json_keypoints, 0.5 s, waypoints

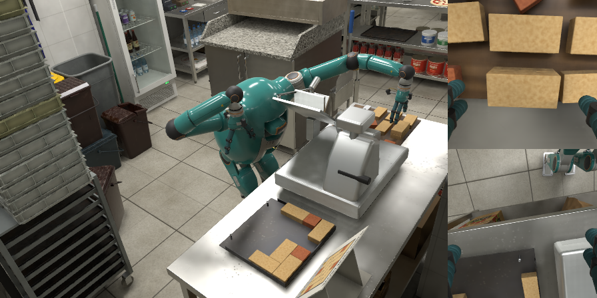R 272 -359 261, 0 0 -100, 0 100 0, 126, tips 0 -75 146, 12 74 147, -12 74 147. L 563 473 118, -1 -1 -100, -10 99 -1, 120, tips 0 69 146, 12 -68 147, -12 -67 147. Base. Camera 1351 -1267 1190, -66 50 -56, 66 74 -12
{"right": {"points": [271.6, -358.8, 381.4, 271.4, -431.8, 261.3, 271.7, -285.7, 261.4], "thumb": [0.0, -74.9, 145.6], "index": [11.5, 73.7, 146.7], "middle": [-11.5, 73.7, 146.7]}, "left": {"points": [563.8, 474.1, 238.0, 555.7, 542.3, 117.4, 569.9, 403.5, 118.7], "thumb": [0.0, 69.2, 145.5], "index": [11.5, -67.8, 147.0], "middle": [-11.5, -67.1, 146.8]}, "base": [0.0, 0.0, 0.000]}

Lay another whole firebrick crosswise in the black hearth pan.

{"right": {"points": [271.0, -358.8, 381.6, 270.9, -431.7, 261.5, 271.1, -285.6, 261.7], "index": [11.5, 73.6, 146.8]}, "left": {"points": [577.4, 477.1, 177.2, 570.3, 545.8, 56.8, 586.2, 407.4, 57.5], "thumb": [0.0, 68.5, 145.5], "index": [11.5, -67.4, 146.9], "middle": [-11.5, -66.7, 146.7]}, "base": [0.0, -0.2, 0.000]}
